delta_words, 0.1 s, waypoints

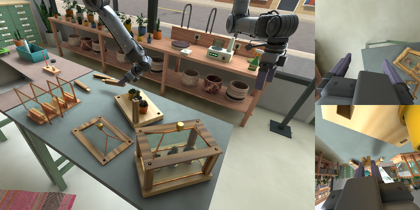R -176 528 885, -68 70 22, -32 0 -95, 23. L 457 310 589, 11 99 -12, -74 0 -67, 94. Base. Camera 607, 5 61 79, 100 -8 0

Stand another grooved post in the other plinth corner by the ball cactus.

R right 15 up 37 near 24 tipnear 1 ccw 11 tipright 6 close 23 L left 1 cw 1 B500499501
